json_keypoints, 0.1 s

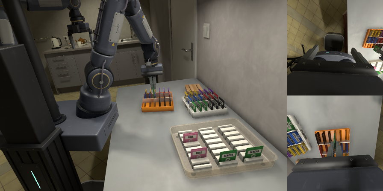R 271 -404 145, 0 0 -100, -5 100 0, 5. L 377 -1 381, 0 0 -100, 0 -100 0, 110. Base. Camera -605 -508 500, 89 17 -41, 13 -99 -11
{"right": {"points": [271.7, -403.8, 265.0, 272.0, -416.0, 145.0, 270.8, -391.5, 145.0]}, "left": {"points": [377.7, -1.4, 501.1, 377.5, -66.2, 380.9, 377.5, 63.8, 381.2]}, "base": [0.0, 0.0, 0.000]}

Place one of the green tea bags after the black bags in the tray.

{"right": {"points": [271.9, -403.9, 261.0, 272.2, -416.8, 141.0, 270.9, -391.0, 141.1]}, "left": {"points": [377.7, -1.4, 501.0, 377.6, -66.3, 380.9, 377.6, 63.7, 381.0]}}
